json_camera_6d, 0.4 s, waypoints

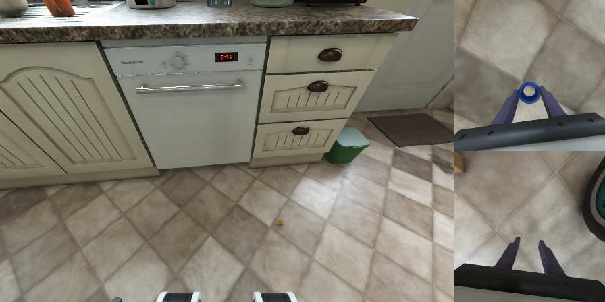R 353 725 620, 0 69 72, -100 0 0, 50. L -357 671 632, 0 70 71, 100 0 0, 56. Base. Head 0 46. Camera 993, 0 -70 -72
{"right": {"position": [0.353, 0.725, 0.620], "rotation": [0.000, 0.719, -0.695, -1.000, 0.000, -0.001], "gripper": 0.050}, "left": {"position": [-0.357, 0.671, 0.632], "rotation": [0.002, -0.712, 0.702, 1.000, 0.002, -0.001], "gripper": 0.056}, "base": [0.000, 0.000, 0.000], "head": [-0.001, 0.801]}

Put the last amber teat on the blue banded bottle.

{"right": {"position": [0.353, 0.725, 0.619], "rotation": [0.000, 0.725, -0.689, -1.000, 0.000, 0.000], "gripper": 0.050}, "left": {"position": [-0.356, 0.671, 0.632], "rotation": [0.002, -0.721, 0.693, 1.000, 0.004, 0.001], "gripper": 0.040}, "base": [0.000, 0.000, 0.158], "head": [-0.001, 0.805]}
